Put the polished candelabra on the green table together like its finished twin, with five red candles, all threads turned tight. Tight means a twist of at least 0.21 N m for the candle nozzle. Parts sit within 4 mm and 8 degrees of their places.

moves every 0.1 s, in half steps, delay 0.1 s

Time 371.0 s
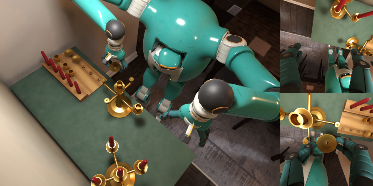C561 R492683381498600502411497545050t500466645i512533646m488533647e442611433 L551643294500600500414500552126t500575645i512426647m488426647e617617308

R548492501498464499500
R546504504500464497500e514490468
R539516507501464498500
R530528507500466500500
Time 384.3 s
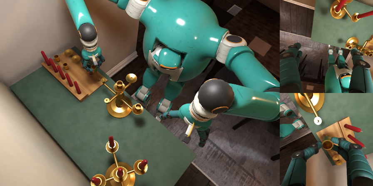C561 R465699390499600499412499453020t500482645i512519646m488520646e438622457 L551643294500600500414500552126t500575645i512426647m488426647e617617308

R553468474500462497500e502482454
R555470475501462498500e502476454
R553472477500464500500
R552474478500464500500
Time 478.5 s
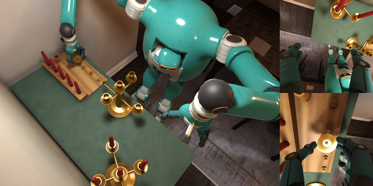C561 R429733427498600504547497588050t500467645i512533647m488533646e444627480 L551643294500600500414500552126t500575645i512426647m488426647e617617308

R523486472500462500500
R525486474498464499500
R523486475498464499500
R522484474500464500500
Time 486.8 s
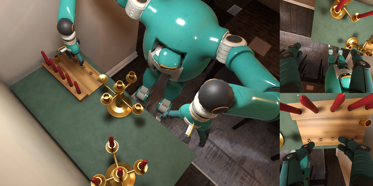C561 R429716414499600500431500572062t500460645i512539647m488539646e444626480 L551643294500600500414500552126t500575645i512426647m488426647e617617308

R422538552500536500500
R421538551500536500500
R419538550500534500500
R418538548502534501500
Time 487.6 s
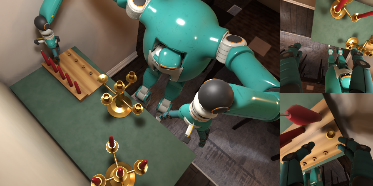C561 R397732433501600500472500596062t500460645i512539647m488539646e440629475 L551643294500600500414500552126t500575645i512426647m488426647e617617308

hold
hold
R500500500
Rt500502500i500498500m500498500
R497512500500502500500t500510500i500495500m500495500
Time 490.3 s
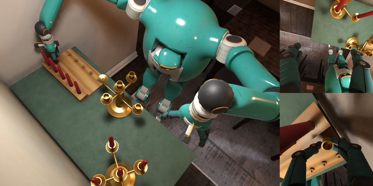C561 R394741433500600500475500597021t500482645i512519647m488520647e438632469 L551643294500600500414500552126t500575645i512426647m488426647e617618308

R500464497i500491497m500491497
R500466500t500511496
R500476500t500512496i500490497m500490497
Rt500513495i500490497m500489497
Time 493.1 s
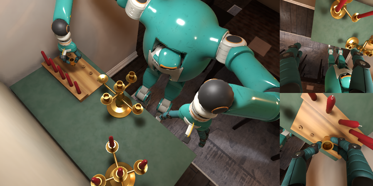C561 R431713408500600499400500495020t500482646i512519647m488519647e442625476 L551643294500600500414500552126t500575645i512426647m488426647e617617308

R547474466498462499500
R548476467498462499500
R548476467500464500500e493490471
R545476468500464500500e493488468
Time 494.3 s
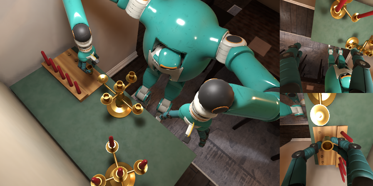C561 R459699388500600500439500421020t500482646i512519647m488519647e438621456 L551643294500600500414500552126t500575645i512426647m488426647e617618308

R529492480500462500500
R527494481498462499500
R523494482498462499500
R520496485500464500500e502492476
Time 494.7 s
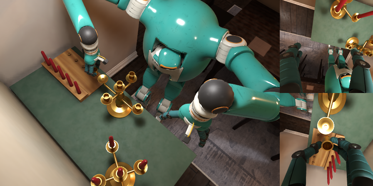C561 R466698383500600499465499406020t500482646i512519647m488519647e437621450 L551643294500600500414500552126t500575645i512426647m488426647e617618308

R517498489500464500500e502492476
R515498489500462500500
R511502493500464500500
R507502495500468500500
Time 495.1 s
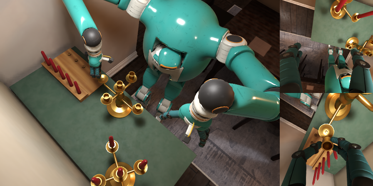C561 R470697381500600499493499400020t500482646i512519647m488519647e438620446 L551643294500600500414500552126t500575645i512426647m488426647e617617308

R504500498500476500500
R501500498500486500500
R500500500500494500500
hold
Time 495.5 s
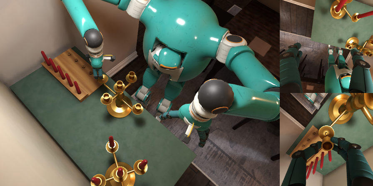C561 R470698381500600500508500400020t500482646i512519647m488519647e437620446 L551643294500600500414500552126t500575645i512426647m488426647e617617308

hold
R502500501
R506502502
R510504501
R510506501
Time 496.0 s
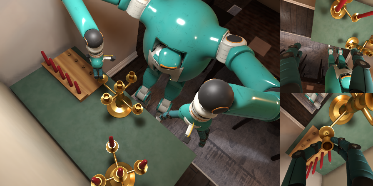C561 R471698381500600500508500400020t500482646i512519647m488519647e437620445 L551643294500600500414500552126t500575645i512426647m488426647e617617308

R510506501
R509506502
R509506502
R506506500
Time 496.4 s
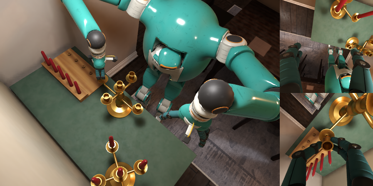C561 R473699381500600500508500400020t500482646i512519647m488519647e437620444 L551643294500600500414500552126t500575645i512426647m488426647e617617308

R503508500
R500510500
R500512500
R500512500
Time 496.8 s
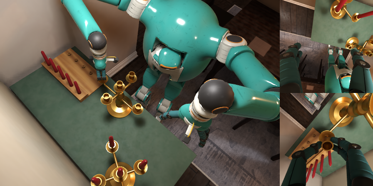C561 R474702381500600500508500400020t500482646i512519647m488519647e437621443 L551643294500600500414500552126t500575645i512426647m488426647e617617308

R500510500
R500508500
hold
R500500500
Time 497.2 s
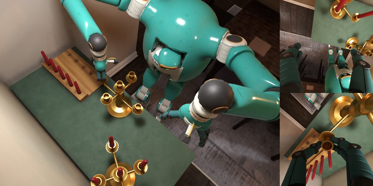C561 R474703381500600499508499400020t500482646i512518647m488519647e437622443 L551643294500600500414500552126t500575645i512426647m488426647e617617308

hold
hold
hold
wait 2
R500500500500542500500
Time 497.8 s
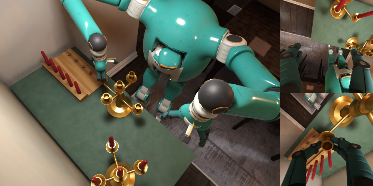C561 R474703381500600499508499400020t500482646i512518647m488519647e437622443 L551643294500600500414500552126t500575645i512426647m488426647e617617308

R501500498500586500500
R501500498500604500500
R501500498500604500500e501494498
R501500498500604500500
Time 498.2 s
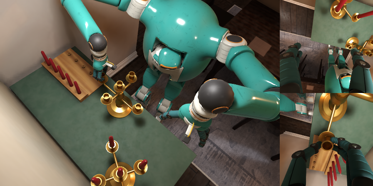C561 R474703381500600499441499419020t500482646i512518647m488519647e437622442 L551643294500600500414500552126t500575645i512426647m488426647e617617308

R501500498500604500500
R500500497500604500500e502496494
R500500497501606498500
R498500499500606500500
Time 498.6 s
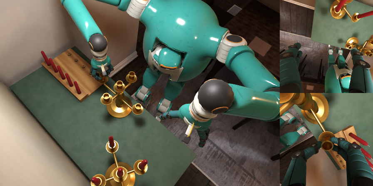C561 R474703380500600499403500474020t500482646i512518647m488519647e437621442 L551644294500600500414500552126t500575645i512426647m488426647e617617308

R498500499500604500500e504496495
R498500499500604500500
R498500499500604500500
R498500499502604501500e501496496
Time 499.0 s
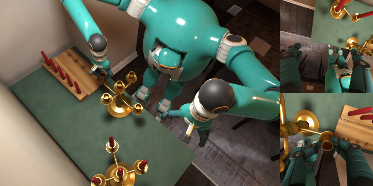C561 R474703380500600499419501559020t500481646i512518647m488519647e437621442 L551643294500600500414500552126t500575645i512426647m488426647e617617308

R498500499502606501500
R497500500500606500500
R497500500500604500500e502494501
R497500500500604500500
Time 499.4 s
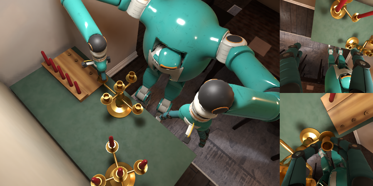C561 R474703380500600500485500599020t500481646i512518647m488519647e438620441 L551643294500600500414500552126t500575645i512426647m488426647e617617308

R499500502500604500500
R499498502500604500500e503496500
R499498502500604500500
R499500502502604501500
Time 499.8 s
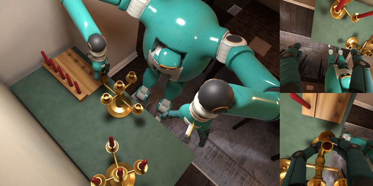C561 R473703380500600499559500581020t500481646i512518647m488519647e438619442 L551643294500600500414500552126t500575645i512426647m488426647e617617308

R499500502502604501500e501494498
R499498502500606500500
R500498503500606500500
R500500503500604500500e503494500
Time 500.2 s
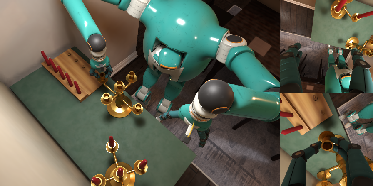C561 R473703380500600499599500514020t500481646i512518647m488519647e438619442 L551643294500600500414500552126t500575645i512426647m488426647e617617308

R500498503502604501500
R502498501502604501500
R502500501500598500500
R502498501500560500500
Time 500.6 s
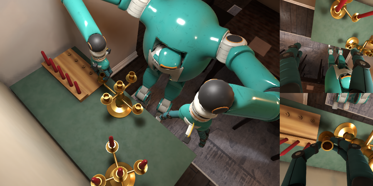C561 R473703381500600500581500442020t500481646i512518647m488519647e438618442 L551643294500600500414500552126t500575645i512426647m488426647e617617308

R500498500500522500500
hold
hold
R500500500500496500500t500510496i500492497m500492497
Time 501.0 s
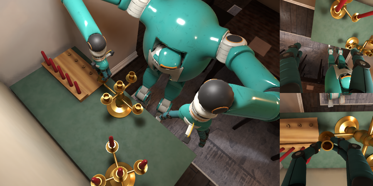C561 R473703381500600500575499434020t500481646i512518647m488519647e438618442 L551643294500600500414500552126t500575645i512426647m488426647e617617308

R500500500500486500500t500503499i500497499m500497499e501494498
R500498500500452500500t500499500i500501500m500501500
R498498499500416500500t500498500i500502500m500502500
R498500499500400500500t500497500i500503500m500504500
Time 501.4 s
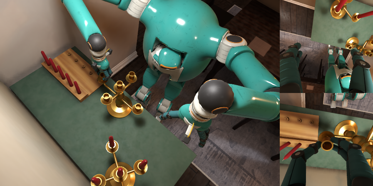C561 R473703381500600500593500464024t500479646i512520647m488520647e438618442 L551643294500600500414500552126t500575645i512426647m488426647e617617308

R498502499500398500500t500497500i500503500m500504500e500500497
R500500500500396500500
R501500498500396500500t500498500m500501500
R501500498500398500500m500499500
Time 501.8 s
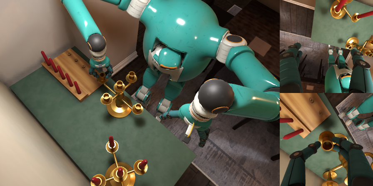C561 R473703380500600500592500540030t500476646i512523647m488524647e438619442 L551643294500600500414500552126t500575645i512426647m488426647e617617308

R501500498500398500500e500500497
R501500498498396499500
R501500498498396499500
R501500498500398500500e500500497
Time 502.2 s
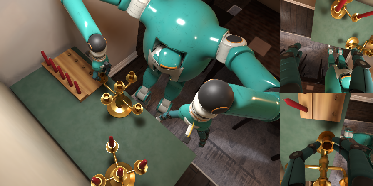C561 R473703380500600499537501593030t500476646i512523647m488523647e438620442 L551643294500600500414500552126t500575645i512426647m488426647e617617308

R501500498500398500500
R503500500500396500500
R502500501500396500500
R502500501500398500500e500498500
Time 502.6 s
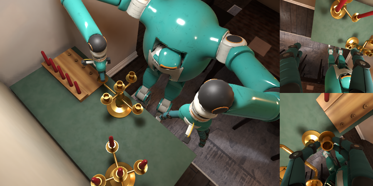C561 R474703380500600500471500596030t500476646i512523647m488523647e438620441 L551643294500600500414500552126t500575645i512426647m488426647e617617308

R502500501500398500500
R502500501498398499500
R502500501501398498500
R500498500500396500500e500500500
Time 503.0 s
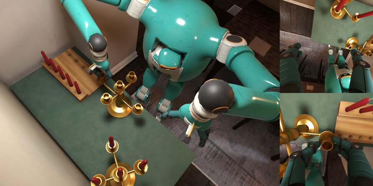C561 R474703380500600500408500539030t500476646i512523647m488523647e437621441 L551643294500600500414500552126t500575645i512426647m488426647e617617308

R499500502500396500500
R500500503498398499500
R500502503501398498500e499502502
R499500502500398500500
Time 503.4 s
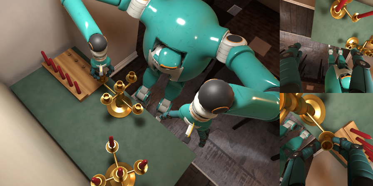C561 R474703381500600500407500463030t500476646i512523647m488523647e437621442 L551643294500600500414500552126t500575645i512426647m488426647e617617308

R500500500498398499500
R499500502500396500500e500502500
R499500502500396500500
R499500502500398500500
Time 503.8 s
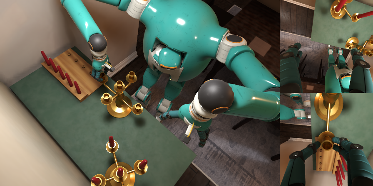C561 R474703381500600500460500409030t500476646i512523647m488523647e437622442 L551644294500600500414500552126t500575645i512426647m488426647e617618308

R499500502500398500500
R498500499500396500500e500498500
R498500499501404498500
R498500499501440498500
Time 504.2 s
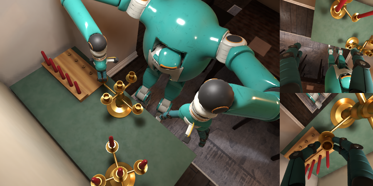C561 R473703381500600500533500406030t500476646i512523647m488523647e437622443 L551643294500600500414500552126t500575645i512426647m488426647e617617308

hold
hold
hold
Rt500506500i500494500m500495500
R500498500500502500500
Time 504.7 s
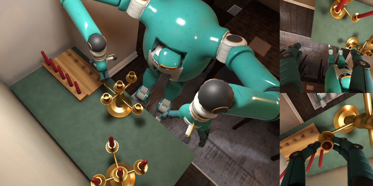C561 R473703381500600500542500409028t500477646i512522647m488522647e437623442 L551643294500600500414500552126t500575645i512426647m488426647e617617308

R500500500500506500500t500506500i500494500m500494500
R502500501500516500500t500503499i500497499m500498499
R502500501500550500500t500508497i500494498m500494498
R502500501500584500500t500513495i500491496m500491496e502492501
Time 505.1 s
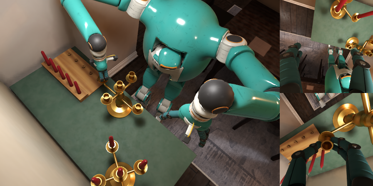C561 R474703381500600500524500403022t500480646i512519647m488520647e437623443 L551643294500600500414500552126t500575645i512426647m488426647e617617308

R502500501499600502500t500514494i500489496m500489496
R503500500499602502500i500489496m500488496
R501498498500602500500
R501498498500604500500t500513495e501494498
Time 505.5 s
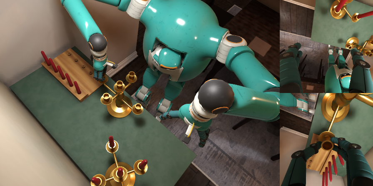C561 R474703381500600499451499413020t500481645i512519647m488519646e437622443 L551643294500600500414500552126t500575645i512426647m488426647e617617308

R501498498500604500500
R501498498500602500500
R500498497500602500500e501494498
R500498497502604501500
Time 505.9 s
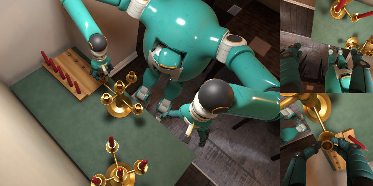C561 R474704381500600499404500472020t500481645i512518647m488519646e437621442 L551643294500600500414500552126t500575645i512426647m488426647e617617308

R500498497502604501500
R500498497500604500500
R498498499500602500500e502492501
R498498499500602500500
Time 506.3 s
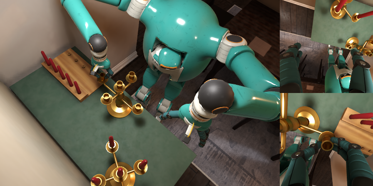C561 R474704380500600500412501548020t500481645i512518647m488519646e437621441 L551643294500600500414500552126t500575645i512426647m488426647e617617308

R498498499500604500500
R498498499500604500500
R498498499502602501500e501492498
R497498500502602501500
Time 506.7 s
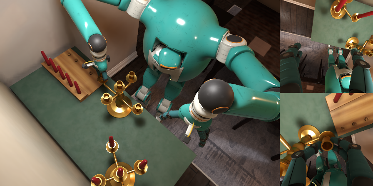C561 R474704380501600500471501596020t500481645i512518647m488519646e438620441 L551643294500600500414500552126t500575645i512426647m488426647e617617308

R497498500502604501500
R497498500500604500500e503494500
R499498502500602500500
R499498502500602500500
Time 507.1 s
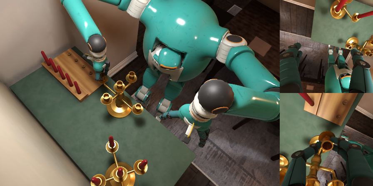C561 R473704380501600499546500589020t500481645i512518647m488519647e438619441 L551644294500600500414500552126t500575645i512426647m488426647e617617308

R499498502502604501500
R499498502502604501500e502490501
R499498502502602501500
R500498503500602500500
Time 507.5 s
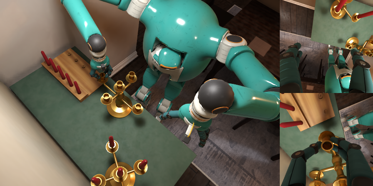C561 R473704380500600500595500531020t500481645i512518647m488519647e438618441 L551643294500600500414500552126t500575645i512426647m488426647e617617308

R500498503500604500500
R500498503500604500500e503494500
R500498503502602501500
R502496501500596500500
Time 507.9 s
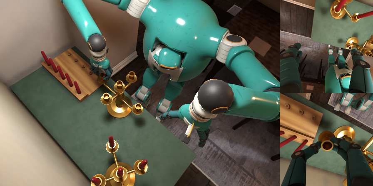C561 R473704381500600500589500455020t500481645i512518647m488519647e438618441 L551644294500600500414500552126t500575645i512426647m488426647e617617308

R502498501500560500500
hold
R500496500500504500500
hold
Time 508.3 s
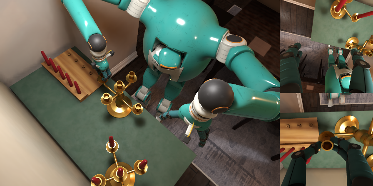C561 R473704381500600500575500433020t500481645i512518647m488519647e438618441 L551643294500600500414500552126t500575645i512426647m488426647e617617308

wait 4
R502494501
hold
hold
hold
R500494500500496500500t500507498i500494498m500494498
R500494500500486500500t500501500i500499500m500499500
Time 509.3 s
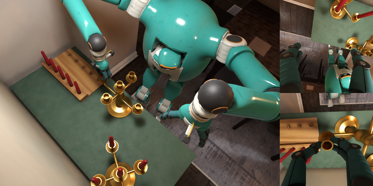C561 R473704381500600499574500433021t500481645i512519647m488519647e438618442 L551643294500600500414500552126t500575645i512426647m488426647e617617308

R500496500500452500500t500499500i500501500m500502500e500492503
R500496500500416500500t500498500i500503500m500503500
R500500500500400500500t500497500i500504500m500504500
R498502499501396498500
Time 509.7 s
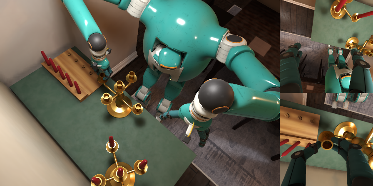C561 R473703381500600499596500472026t500478646i512521647m488521647e438618442 L551643294500600500414500552126t500575645i512426647m488426647e617617308

R498500499500396500500m500501500e500504497
R500500500500396500500t500499499
R501500498500396500500i500500499
R501500498498398499500e500500500
